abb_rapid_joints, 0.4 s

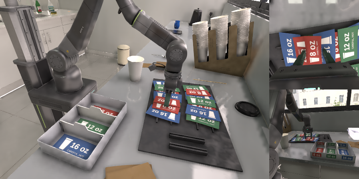R joints -3 45 74 0 61 1, 624 -41 30, 0 0 -100, -3 100 0, 60. Torso joints 450. Base. Camera 630 -626 448, -22 80 -55, 96 29 4
MoveAbsJ [-2.5,44.9,73.8,-0.1,61.1,0.9], vmax, fine, tool0;
g_MoveTo 59.7;
Set_torso [450.4];
Set_base [0.0,0.0,0.0];

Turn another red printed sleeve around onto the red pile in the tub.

MoveAbsJ [-2.5,45.0,73.8,-0.1,61.1,0.9], vmax, fine, tool0;
g_MoveTo 55.3;
Set_base [-0.1,-0.2,0.0];
